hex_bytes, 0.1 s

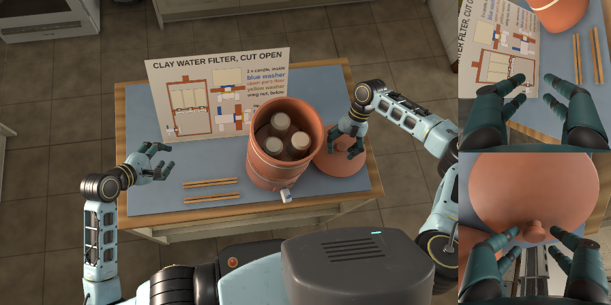R 358 1052 366, -16 86 -48, 95 0 -32, 45, tips 19 -31 131, 19 31 131, -19 31 131, -19 -31 131. L -186 919 299, 51 66 55, 12 58 -80, 27, tips 19 22 131, 19 -22 131, -19 -22 131, -19 22 131. Base. Camera 1941, 0 95 32, 100 0 0

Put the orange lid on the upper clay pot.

80080080080080080097A800800800800800800800800800800800800800800800800800800C1B800800800800800800800800800800800800800800800
